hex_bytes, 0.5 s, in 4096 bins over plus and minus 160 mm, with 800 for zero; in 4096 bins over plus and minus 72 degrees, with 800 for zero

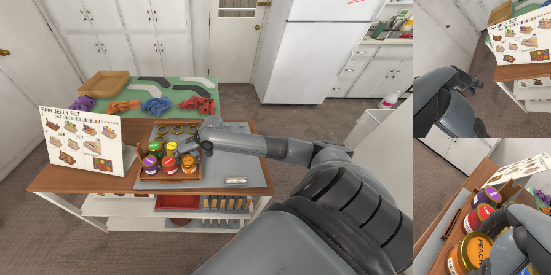R -82 574 411, 0 100 0, -99 0 11, 64, tips 17 7 123, 27 86 125, 6 87 125, -13 40 66. L -554 248 -20, 0 100 0, 57 0 -82, 96, tips 17 13 122, 29 -106 123, 6 -107 125, -18 -107 121. Base. Head -35 46. Camera 692, 0 72 69, 100 0 0

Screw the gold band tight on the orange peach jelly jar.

7FB7FE8BD80F7FDB8983980E9037BF7F37707F480076F7E27FF8017D1800800800800800800000800800800800800800800800800800800800800800800800800
